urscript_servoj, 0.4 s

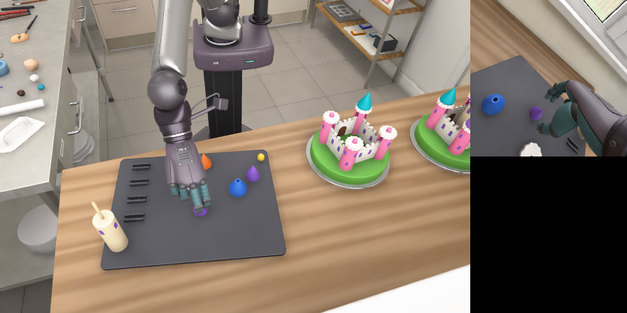R joints 23 46 14 71 12 31 -36, 715 -101 77, 0 0 -100, 98 21 0, 52, tips 15 13 125, 24 80 125, 7 80 125, -10 40 66, -21 39 59. Torso joints 657. Camera 1131 -51 678, -65 5 -76, 9 100 -1
servoj([0.3995, 0.7998, 0.2529, 1.2395, 0.2066, 0.5439, -0.6331])
rq_move(116)
set_thumb([0.015, 0.013, 0.125])
set_index([0.024, 0.080, 0.125])
set_middle([0.007, 0.080, 0.125])
set_ring([-0.010, 0.040, 0.066])
set_little([-0.021, 0.039, 0.059])
set_torso([0.657])

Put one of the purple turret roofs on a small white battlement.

servoj([0.4010, 0.8590, 0.2630, 1.2501, 0.2073, 0.4771, -0.6547])
rq_move(133)
set_thumb([0.015, 0.018, 0.124])
set_index([0.024, 0.078, 0.125])
set_middle([0.007, 0.077, 0.125])
set_ring([-0.010, 0.040, 0.065])
set_little([-0.021, 0.039, 0.060])
